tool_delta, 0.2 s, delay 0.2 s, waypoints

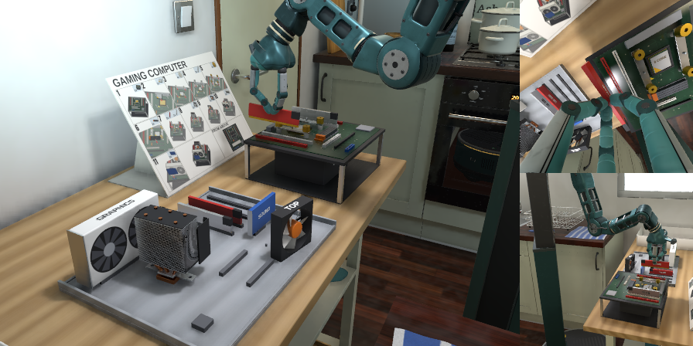R 28 292 1020, 0 100 -1, 100 0 -3, 1, tips 0 -6 151, 12 7 152, -5 3 151. Base. Camera 488, 0 41 91, 100 0 0

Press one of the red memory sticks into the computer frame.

R594564483500501499539t500529477i461478465m534480466 B501500500
